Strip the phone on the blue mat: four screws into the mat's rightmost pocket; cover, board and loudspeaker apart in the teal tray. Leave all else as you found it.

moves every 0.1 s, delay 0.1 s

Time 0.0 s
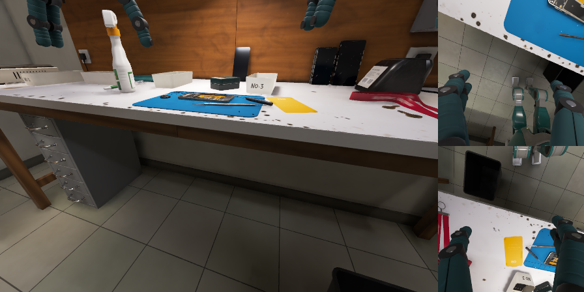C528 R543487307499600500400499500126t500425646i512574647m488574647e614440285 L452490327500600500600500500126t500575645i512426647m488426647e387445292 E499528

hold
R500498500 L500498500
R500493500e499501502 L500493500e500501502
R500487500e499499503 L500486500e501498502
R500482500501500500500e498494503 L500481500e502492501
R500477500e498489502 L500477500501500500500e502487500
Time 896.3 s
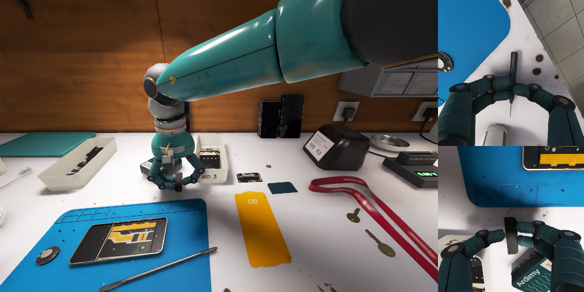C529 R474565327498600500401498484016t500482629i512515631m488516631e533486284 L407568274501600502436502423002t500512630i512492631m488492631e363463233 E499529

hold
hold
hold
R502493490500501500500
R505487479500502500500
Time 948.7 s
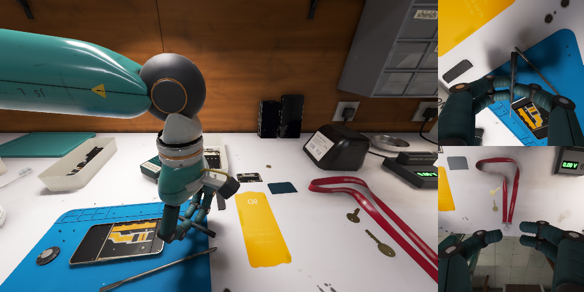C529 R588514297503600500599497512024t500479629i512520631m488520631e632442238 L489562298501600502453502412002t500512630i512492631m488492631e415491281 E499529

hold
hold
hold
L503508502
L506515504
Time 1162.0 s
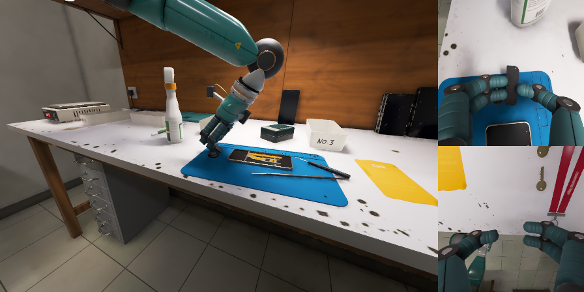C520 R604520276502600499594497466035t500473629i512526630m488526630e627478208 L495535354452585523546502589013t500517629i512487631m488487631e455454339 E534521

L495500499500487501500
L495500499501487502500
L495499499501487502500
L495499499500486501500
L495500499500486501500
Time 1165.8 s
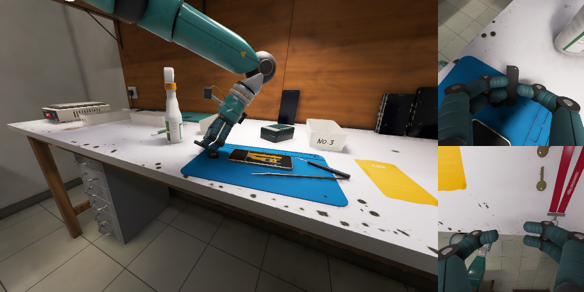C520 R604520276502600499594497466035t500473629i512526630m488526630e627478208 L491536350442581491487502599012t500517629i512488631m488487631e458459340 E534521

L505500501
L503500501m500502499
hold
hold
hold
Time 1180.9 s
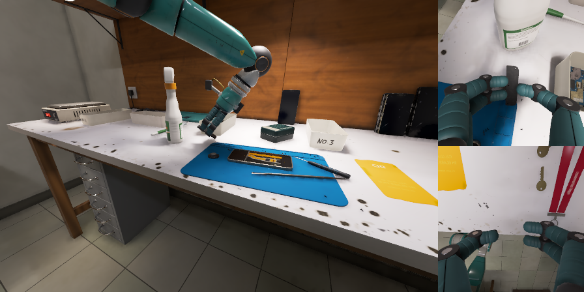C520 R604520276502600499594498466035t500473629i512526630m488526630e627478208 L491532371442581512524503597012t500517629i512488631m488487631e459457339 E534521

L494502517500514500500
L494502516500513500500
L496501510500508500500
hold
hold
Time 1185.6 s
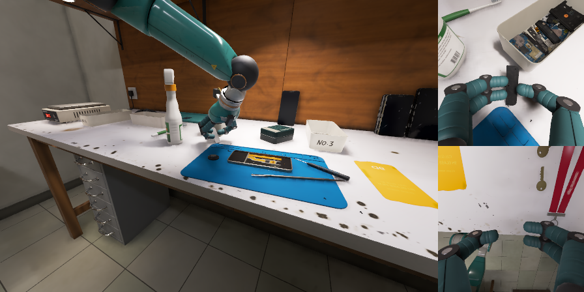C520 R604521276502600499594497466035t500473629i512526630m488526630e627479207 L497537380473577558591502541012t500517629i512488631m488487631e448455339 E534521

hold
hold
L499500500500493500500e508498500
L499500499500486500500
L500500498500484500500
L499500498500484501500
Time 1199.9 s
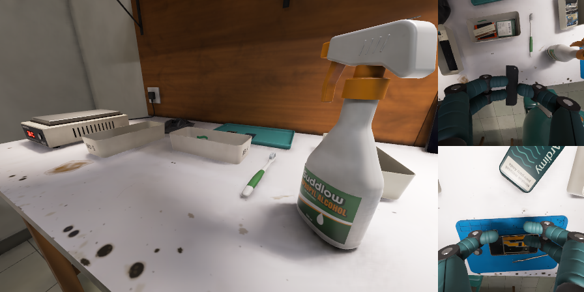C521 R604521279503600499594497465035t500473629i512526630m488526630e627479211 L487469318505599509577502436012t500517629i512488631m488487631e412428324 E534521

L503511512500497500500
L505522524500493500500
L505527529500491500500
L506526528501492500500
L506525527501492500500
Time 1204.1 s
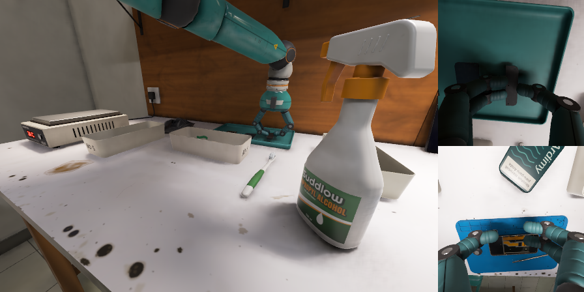C521 R604521279502600499594497465035t500473629i512526630m488526630e627479211 L544539382502599511590502457012t500517629i512488631m488487631e481463338 E534521

L500505500
L500504500
L500504500
L500505500
L500500500
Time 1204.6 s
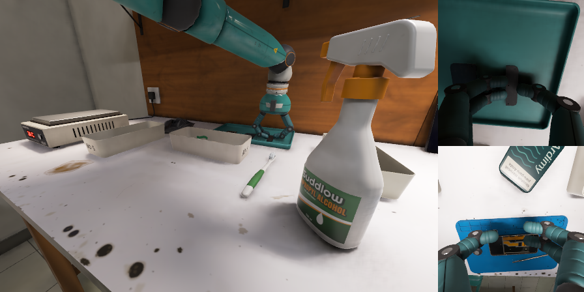C521 R604521279502600499594497465035t500473629i512526630m488526630e627479211 L545541382502599511590502457012t500517629i512488631m488487631e481465338 E534521

hold
hold
hold
hold
hold
Li500501500
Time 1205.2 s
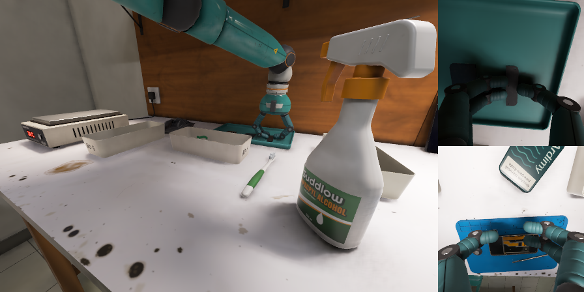C521 R604521279502600499594497465035t500473629i512526630m488526630e627479211 L545541382502599511590502457012t500517629i512488631m488487631e481465338 E534521

Lt500499500m500501500
Lt500501500i500499500m500499500
Lt500502500i500498500m500498500
Lt500503500i500496500m500497500
Lt500506500i500491500m500492500
Lt500504500
hold
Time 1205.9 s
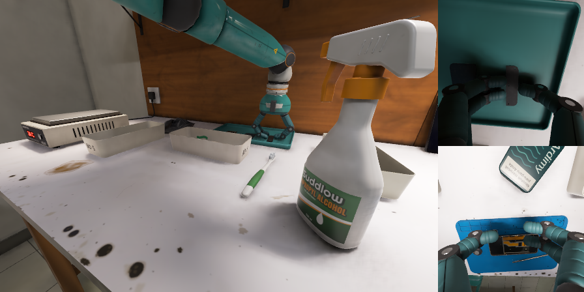C521 R604521279502600499594497465035t500473629i512526630m488526630e627479211 L544541382502599511590502457018t500520630i512485630m488484631e481465338 E534521

Li500497500
hold
hold
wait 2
L500496500
L500491500
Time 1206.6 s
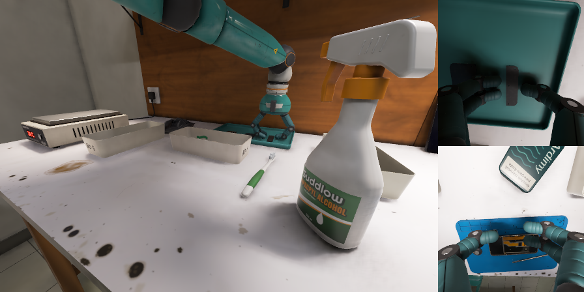C521 R604521279502600499594497465035t500473629i512526630m488526630e627479211 L544541382502599511590502457027t500523630i512479631m488479631e481465338 E534521

L497481499
L493472498
L489465498
L488465498
L492474499
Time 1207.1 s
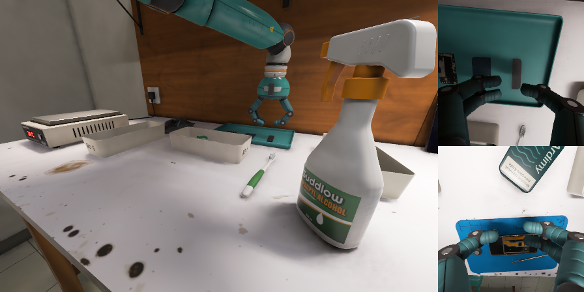C521 R604521279502600499594498465035t500473629i512526630m488526630e627479211 L541528382502599511590503457027t500523630i512479631m488479631e476457340 E534521

L497489499
hold
L500500500
hold
R500496500 L494492496
R500491500e501491501 L484481489
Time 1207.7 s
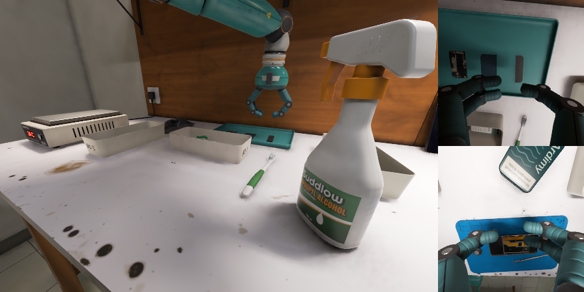C521 R604521279502600499594497465035t500473629i512526630m488526630e627479211 L539523381502599511590503457027t500523630i512479631m488479631e473453340 E534521

R500487500e502486500 L477473484
R499486500e502486500 L475471483
R500486500e501487501 L473474480499500500500
R500486500e501487500 L470477477
R500486500e501487500 L467479475
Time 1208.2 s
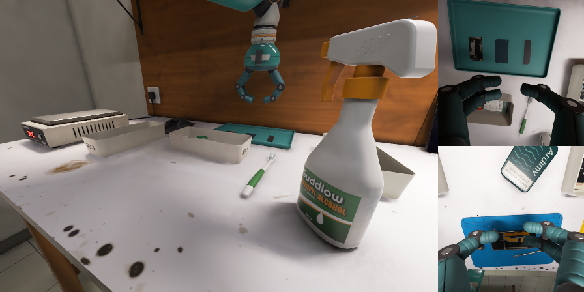C521 R604514279502600499594498465035t500473629i512526630m488526630e628473211 L528510373503599511590503457027t500523630i512479631m488479631e456443341 E534521

R500487500e501487500 L465480474
R500486500e501487499 L466479473
R500486500e500488501 L467479474
R500490500e500491500 L476484481
R500496500 L489493491
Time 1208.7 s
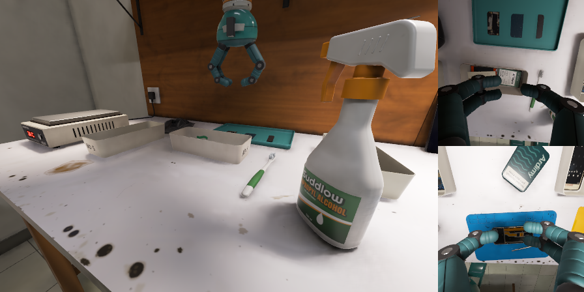C521 R604507279503600500594497465035t500473629i512526630m488526630e628466211 L509499359503599512590503457027t500523630i512479631m488479631e434437337 E534521

hold
hold
L500500501499500500500
hold
L500500500
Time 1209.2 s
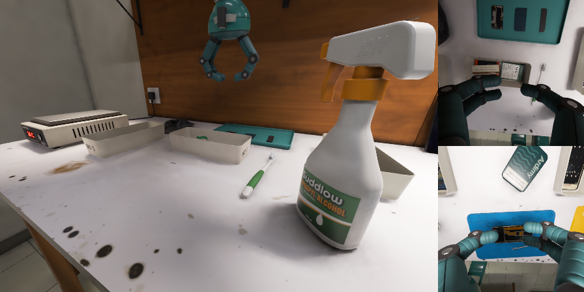C521 R604506279502600499594497465035t500473629i512526630m488526630e628465211 L507497357502599511590502457027t500523630i512479631m488479631e431436336 E534521

hold
hold
hold
hold
hold
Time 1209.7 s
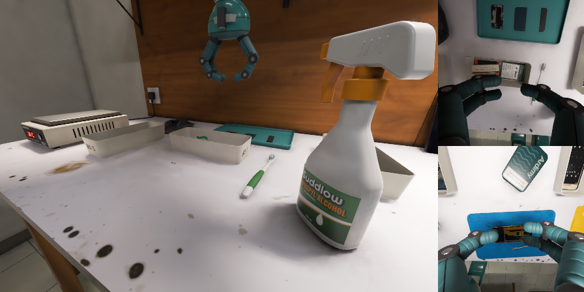C521 R604506279503600499594497465035t500473629i512526630m488526630e628465211 L507497357502599510590502457027t500523630i512479631m488479631e431436336 E534521

hold
hold
hold
hold
hold
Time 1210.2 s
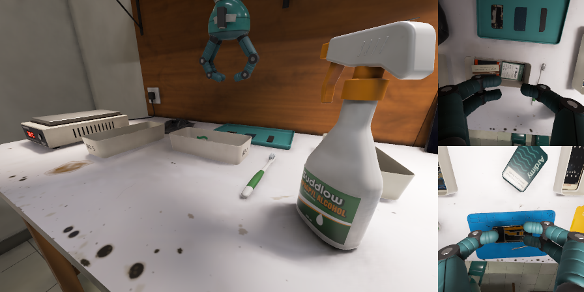C521 R604506279502600499594497465035t500473629i512526630m488526630e628465211 L507497357502599510590502457027t500523630i512479631m488479631e431436336 E534521

done
